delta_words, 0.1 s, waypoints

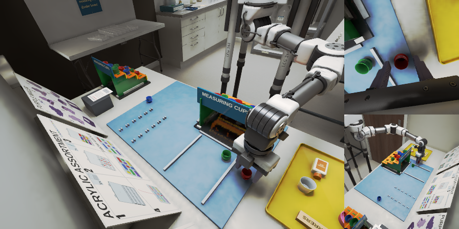R 191 509 284, 0 100 0, 59 0 -81, 52. Base. Camera 554, -6 66 75, 100 9 0

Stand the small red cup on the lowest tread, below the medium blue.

R down 3 ccw 1 B499500500
